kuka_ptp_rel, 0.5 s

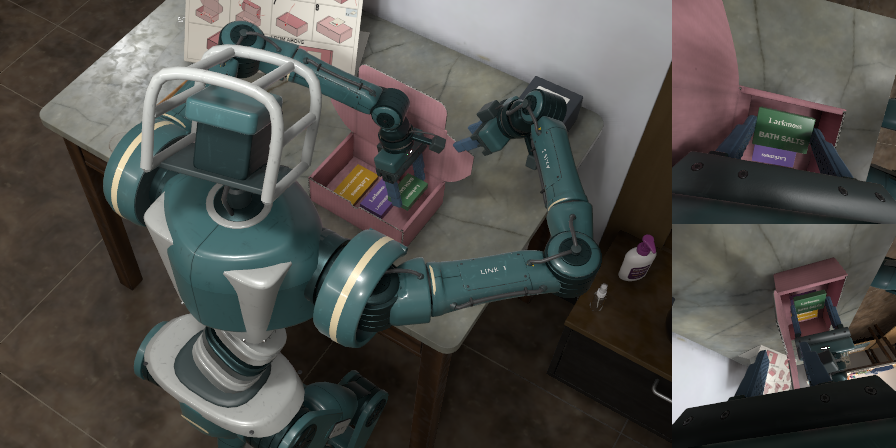R joints 92 51 -86 90 -58 70 -53, 511 -156 239, 2 63 -77, -100 5 1, 44. L joints 93 9 -106 87 99 -61 -18, 441 -73 99, -2 -25 -97, -100 5 0, 74. Torso joints 351. Base. Camera -570 -594 1569, 48 33 -82, 55 -83 -1

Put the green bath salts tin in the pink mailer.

R: PTP_REL {A1 0.00, A2 -0.02, A3 0.01, A4 -0.08, A5 0.03, A6 0.04, A7 -0.04}
L: PTP_REL {A1 -3.59, A2 -0.69, A3 -1.74, A4 -1.50, A5 -2.94, A6 2.48, A7 -0.17}
L: GRIP(65.1)
